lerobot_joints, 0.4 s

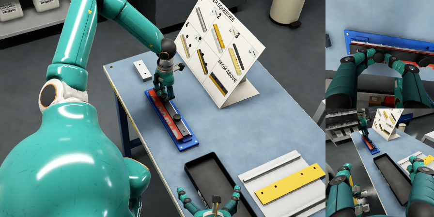R joints 30 32 -3 143 76 -82 80, 335 -46 243, 24 86 -45, 96 -26 2, 126, tips 0 -75 146, 12 74 147, -12 74 147. L joints -40 124 19 111 -72 48 -50, 336 455 73, -1 0 -100, 30 -95 -1, 18, tips 0 18 145, 12 -17 146, -12 -17 146. Torso joints 471. Base. Camera 114 -440 1120, 15 62 -77, 97 -23 1
{"right_j1.pos": 29.9, "right_j2.pos": 31.5, "right_j3.pos": -2.9, "right_j4.pos": 143.2, "right_j5.pos": 76.4, "right_j6.pos": -82.1, "right_j7.pos": 80.2, "right_grip.pos": 100, "right_thumb_x.pos": 0.0, "right_thumb_y.pos": -74.9, "right_thumb_z.pos": 145.6, "right_index_x.pos": 11.5, "right_index_y.pos": 73.6, "right_index_z.pos": 146.7, "right_middle_x.pos": -11.5, "right_middle_y.pos": 73.6, "right_middle_z.pos": 146.7, "left_j1.pos": -40.5, "left_j2.pos": 124.3, "left_j3.pos": 19.4, "left_j4.pos": 110.7, "left_j5.pos": -72.2, "left_j6.pos": 47.8, "left_j7.pos": -49.6, "left_grip.pos": 14, "left_thumb_x.pos": 0.0, "left_thumb_y.pos": 17.6, "left_thumb_z.pos": 145.3, "left_index_x.pos": 11.5, "left_index_y.pos": -17.1, "left_index_z.pos": 146.5, "left_middle_x.pos": -11.5, "left_middle_y.pos": -17.1, "left_middle_z.pos": 146.1, "t1.pos": 471.3, "forward.pos": 0.0, "left.pos": 0.0, "turn_left.pos": 0.0}

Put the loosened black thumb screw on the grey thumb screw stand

{"right_j1.pos": 29.4, "right_j2.pos": 31.5, "right_j3.pos": -3.1, "right_j4.pos": 143.0, "right_j5.pos": 76.4, "right_j6.pos": -81.9, "right_j7.pos": 79.7, "right_grip.pos": 100, "right_thumb_x.pos": 0.0, "right_thumb_y.pos": -74.9, "right_thumb_z.pos": 145.6, "right_index_x.pos": 11.5, "right_index_y.pos": 73.6, "right_index_z.pos": 146.8, "right_middle_x.pos": -11.5, "right_middle_y.pos": 73.6, "right_middle_z.pos": 146.8, "left_j1.pos": -38.9, "left_j2.pos": 127.0, "left_j3.pos": 15.8, "left_j4.pos": 110.8, "left_j5.pos": -70.3, "left_j6.pos": 45.5, "left_j7.pos": 2.1, "left_grip.pos": 2, "left_thumb_x.pos": 0.0, "left_thumb_y.pos": -1.2, "left_thumb_z.pos": 136.6, "left_index_x.pos": 11.5, "left_index_y.pos": -1.6, "left_index_z.pos": 140.6, "left_middle_x.pos": -11.5, "left_middle_y.pos": -4.5, "left_middle_z.pos": 140.9, "t1.pos": 472.6, "forward.pos": 0.0, "left.pos": 0.0, "turn_left.pos": 0.0}
